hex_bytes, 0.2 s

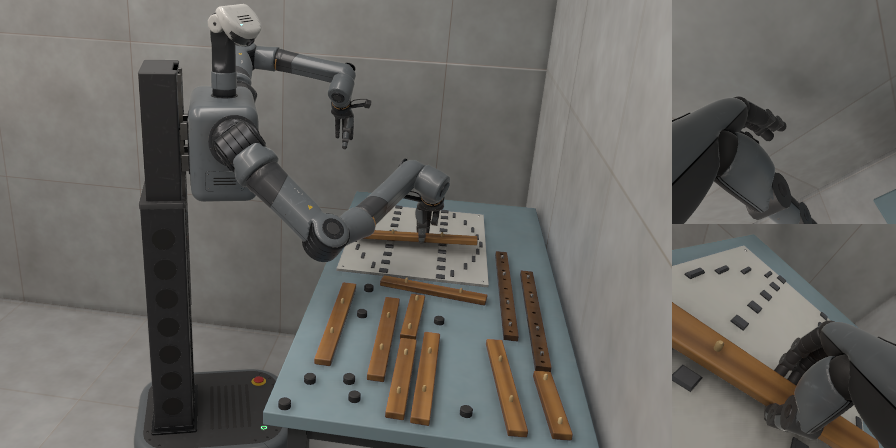R 273 770 1830, 1 100 4, 16 -4 99, 30, tips 17 24 123, 26 70 125, 6 70 124, -14 43 56. L 60 648 2330, 0 100 0, -9 0 -100, 96, tips 17 13 122, 29 -106 123, 6 -107 125, -18 -107 121. Base. Camera 814, 2 38 93, 100 -4 0

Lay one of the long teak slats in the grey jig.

8057F182380785481BD71800800800800800800800800800800800800800800800800800800000800800800800800800800800800800800800800800800
